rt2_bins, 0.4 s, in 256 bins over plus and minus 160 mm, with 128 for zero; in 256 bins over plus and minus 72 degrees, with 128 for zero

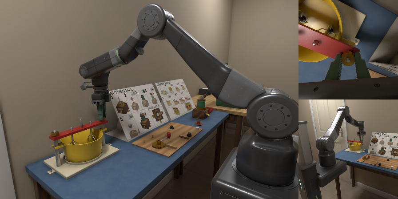R 736 50 166, 0 0 -100, 51 -86 0, 24. Base. Camera 33 582 434, 60 -77 -21, -79 -61 0

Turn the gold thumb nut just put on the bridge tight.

0 129 128 128 128 128 125 173 128 128 128
